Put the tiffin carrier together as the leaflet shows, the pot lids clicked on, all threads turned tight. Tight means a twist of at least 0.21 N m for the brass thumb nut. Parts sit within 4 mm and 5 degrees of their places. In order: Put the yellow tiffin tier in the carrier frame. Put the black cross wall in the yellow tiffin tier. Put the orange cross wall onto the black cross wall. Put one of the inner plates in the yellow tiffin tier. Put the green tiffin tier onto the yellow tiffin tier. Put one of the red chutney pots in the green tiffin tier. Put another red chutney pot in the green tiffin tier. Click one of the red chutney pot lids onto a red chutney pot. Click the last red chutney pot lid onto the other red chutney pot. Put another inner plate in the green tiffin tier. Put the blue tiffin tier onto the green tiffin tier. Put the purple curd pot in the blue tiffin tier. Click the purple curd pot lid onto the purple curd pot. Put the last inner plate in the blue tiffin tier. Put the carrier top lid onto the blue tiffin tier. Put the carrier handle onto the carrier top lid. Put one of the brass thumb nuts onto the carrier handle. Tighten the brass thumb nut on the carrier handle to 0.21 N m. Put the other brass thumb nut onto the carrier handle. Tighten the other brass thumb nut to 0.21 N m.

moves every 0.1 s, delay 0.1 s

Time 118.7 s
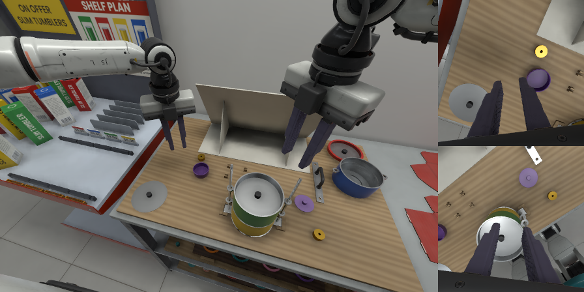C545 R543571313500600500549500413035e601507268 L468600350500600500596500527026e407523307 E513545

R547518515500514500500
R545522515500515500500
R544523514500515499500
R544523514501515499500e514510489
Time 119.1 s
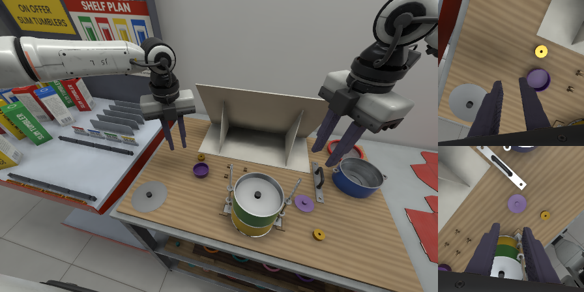C545 R564579319500600499528499404035e611513263 L468600350500600500596500527026e407523307 E513545

R545523514501515500500e512508490
R545523514500514500500e510511493
R544523514500514499500
R543523514501513499500
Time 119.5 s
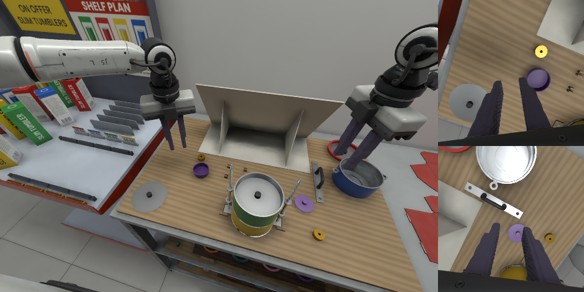C545 R583590325500600499506499400035e616518259 L468600350500600500596500527026e407523307 E513545

R544522514501512499500
R544522514500511500500
R544523514501510500500
R537521512501507499500
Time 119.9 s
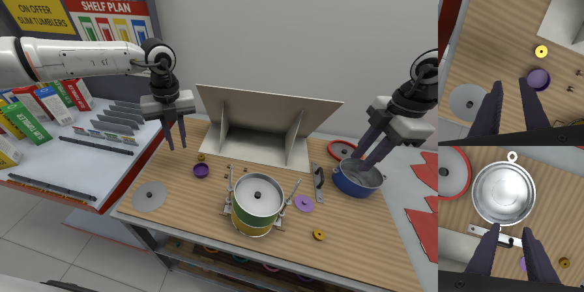C545 R603600331499600499488499401035e618524259 L468600350500600500596500527026e407523307 E513545

R526517508501504499500
R514510505501502499500
R505504502
hold
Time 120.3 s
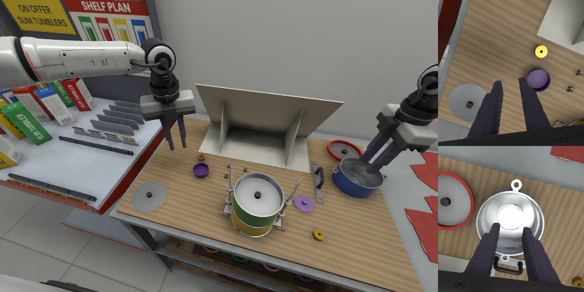C545 R613606334500600500482500402035e618529260 L468600350500600500596500527026e407523307 E513545

R499500501500500500500
hold
hold
R500500500500500500540
R500500500500500500540
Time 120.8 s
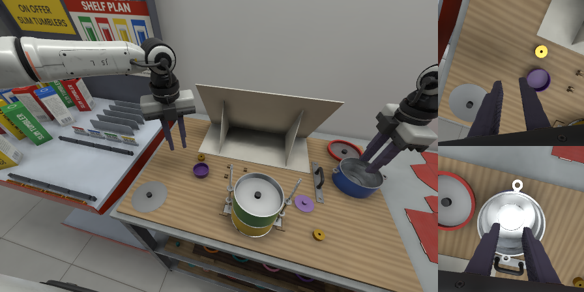C545 R613606335500600500482500402035e617529260 L468600350500600500596500527026e407523307 E513545

R500500500500500500540
R500500500500500500540
R500500499500500500540
R500500500500500500540
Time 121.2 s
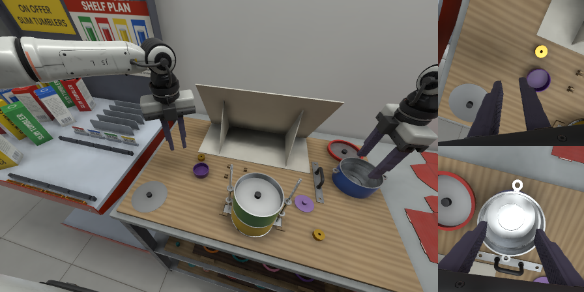C545 R613606335500600500482500402075e617529260 L468600350500600500596500527026e407523307 E513545

R500500500500500500532
hold
hold
hold
R500504500
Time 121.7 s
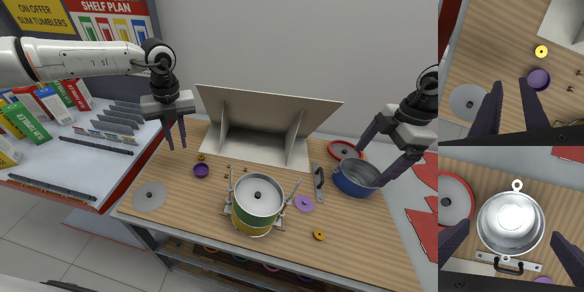C545 R613606334500600500482500402128e617529260 L468600350500600500596500527026e407523307 E513545

R500511500
R500516500500501500500
R500516500
R500514500
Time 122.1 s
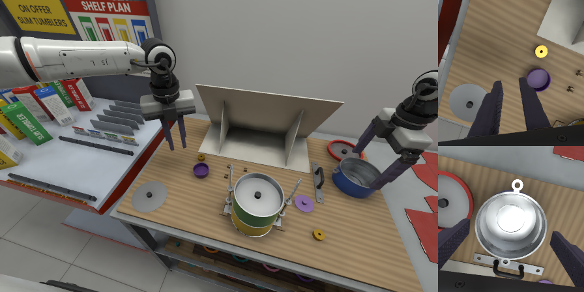C545 R613610334500600500482500402128e617531261 L468600350500600500596500527026e407523307 E513545

R500513500
R500513500
R500512500
R500509500
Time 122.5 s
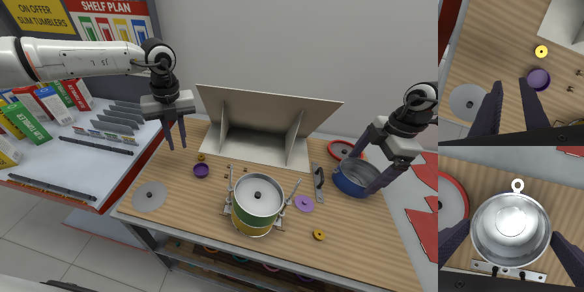C545 R612616334500600500481500402128e617533261 L468600350500600500596500527026e407523307 E513545

hold
R500501500
hold
hold
R501500500500500500482
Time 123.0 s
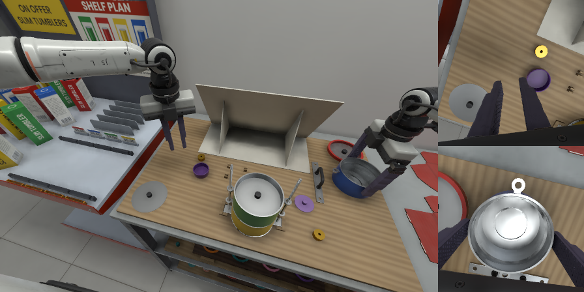C545 R612619334500600500481500402128e617535261 L468600350500600500596500527026e407523307 E513545

hold
hold
hold
hold
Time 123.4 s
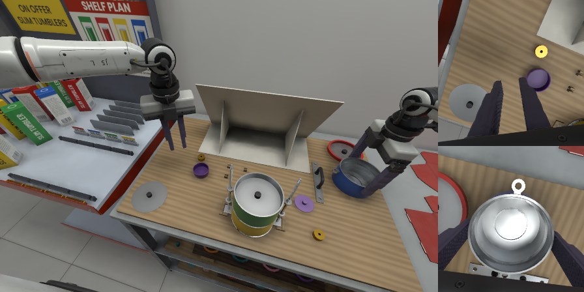C545 R613619334500600500482500402122e617535261 L468600350500600500596500527026e407523307 E513545

hold
R500495500
R500486500
R499472500
R497459499
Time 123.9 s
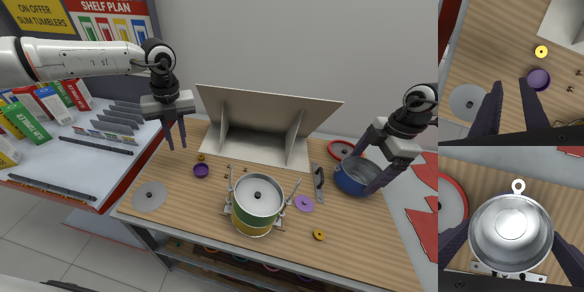C545 R613615334500600500481500402122e617533261 L468600350500600500596500527026e407523307 E513545

R493450498e500474497
R488447497500501500500
R482448495
R476451492500501500500
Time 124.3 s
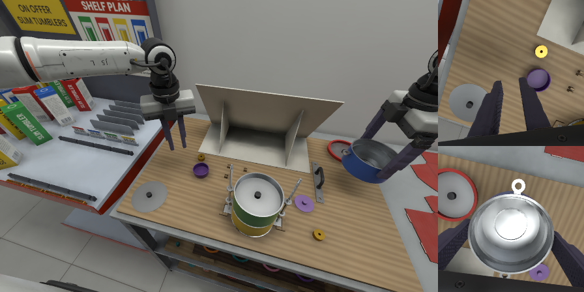C545 R609593333500600500481500402122e618524259 L468600350500600500596500527026e407523307 E513545

R469456490500501500500
R463461489
R459467487499501501500
R455473486499502501500
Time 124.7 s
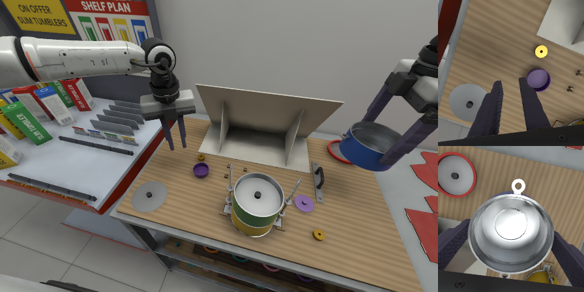C545 R594575329501600500479500402122e616515257 L468600350500600500596500527026e407523307 E513545

R452478485
R450482484500501500500e489484504
R449485484500501500500e487484505
R449486484500502500500e485486507
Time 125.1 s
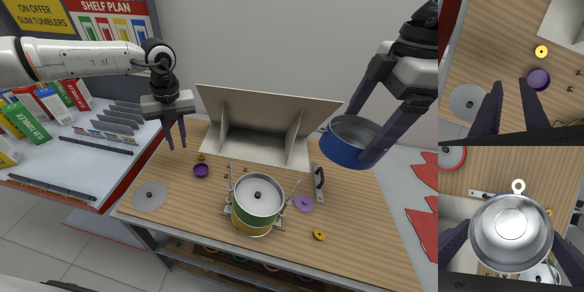C545 R573566322501600500477500403122e613508258 L468600350500600500596500527026e407523307 E513545

R449486484e483487509
R449486484500501501500e481486510
R449487484e478485510
R450486484500501501500
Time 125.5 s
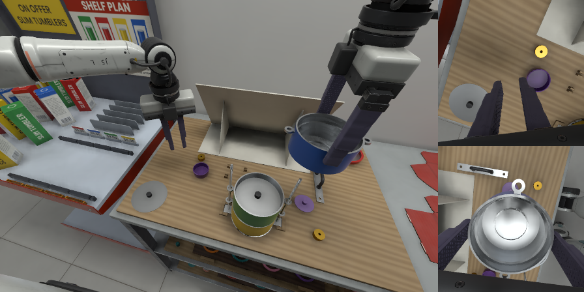C545 R551560315500600500475500403122e605502262 L468600350500600500596500527026e407523307 E513545

R450490483
R449495484500501500500
R459511487
R475532492
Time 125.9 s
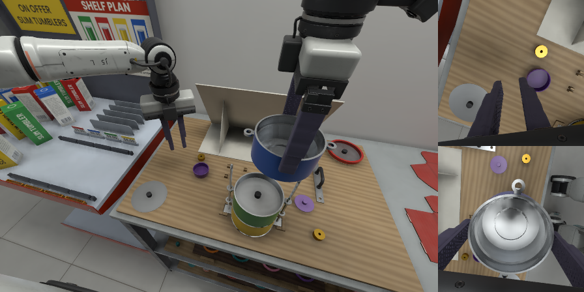C545 R529557308501600500473501404122e593496267 L468600350500600500596500527026e408523307 E513545

R489541497
R497536499e501511507
R500522500
R501509500
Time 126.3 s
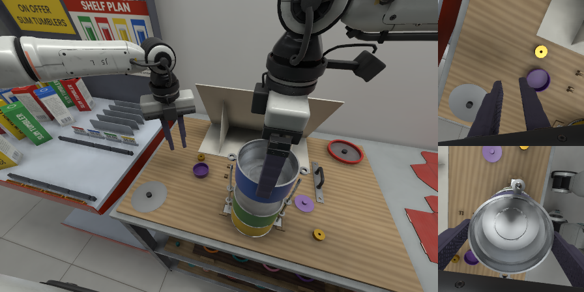C545 R524573307501600500473500404122e590501272 L468600350500600500596500527026e407523307 E513545

hold
R500499500500501500500
hold
R500499500500500500500
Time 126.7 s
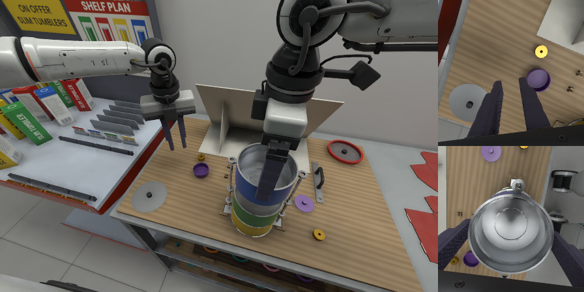C545 R524574307500600500473500404122e591502272 L468600350500600500596500527026e407523307 E513545

R501501500
R501504499
R500507499
R500508499
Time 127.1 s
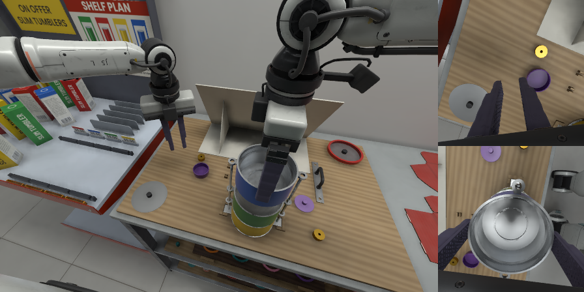C545 R525576307500600500473500404122e591502272 L468600350500600500596500527026e407523307 E513545

R500508499
R500508500
R500510500
R500514500
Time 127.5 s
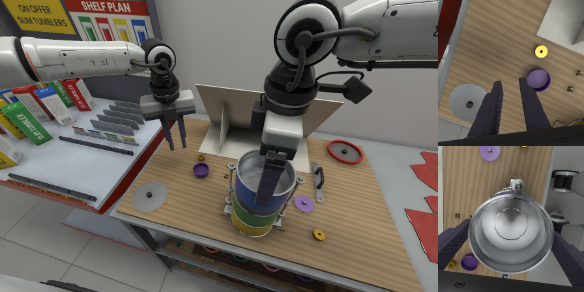C545 R525580307500600500473500404122e591504273 L468600350500600500596500527026e407523307 E513545

R500514500
R500512501
R500509501
R500508500
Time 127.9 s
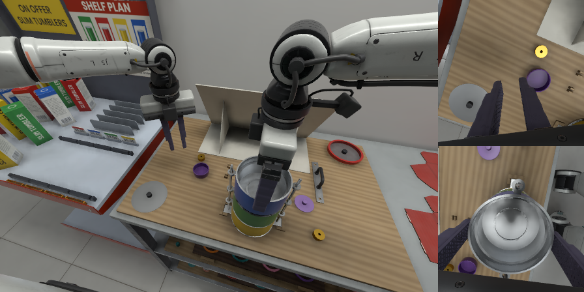C545 R525586307500600500473500404122e591506274 L468600350500600500596500527026e407523307 E513545

R500505500
R500502500
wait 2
R500500500500500500510 L500500500500500500540
L500500500500500500540
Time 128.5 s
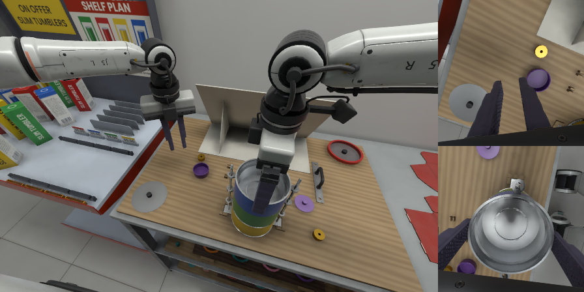C545 R525588307500600500473500404122e591508275 L468600350500600500596500527026e407523307 E513545

L500500500500500500540
L500500500500500500531
hold
hold
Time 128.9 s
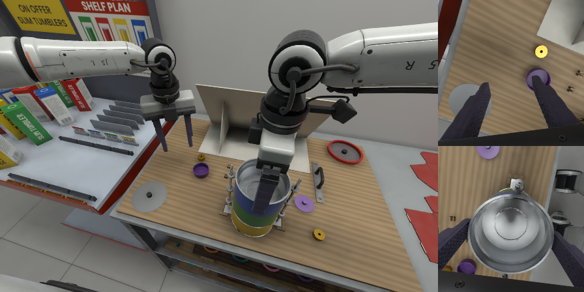C545 R525588307500600500473500404128e591508275 L468600350500600500596500527066e407523307 E513545

hold
hold
R500495499 L505504499500502500500
R500486499 L513512497500505500500
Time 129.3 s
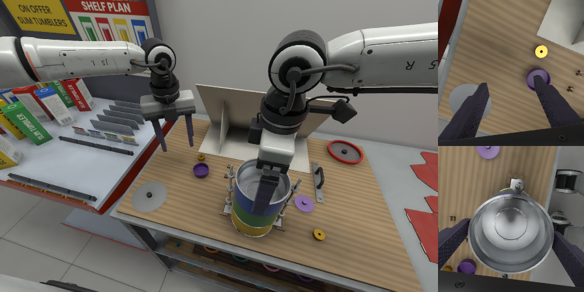C545 R525587307500600500473500404128e592507275 L469601350500600500597500526072e408523307 E513545

R506477500500501500500 L523521494500511500500
R516471501500502500500 L532530492500517500500
R529478501500503500500e519491483 L533531492500517500500
R540495501500504500500e528499480 L524525494500512500500
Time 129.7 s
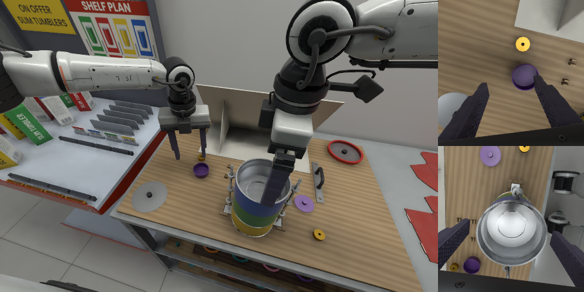C545 R529577307500600500471500404128e594504272 L479611347500600499600501508072e414527310 E513545

R547508501500505500500e532508480 L513516497501507499500
R549513501499505500500e531511480 L506507499
R548514501499505500500 L501501500500500500500
R548513502500506499500
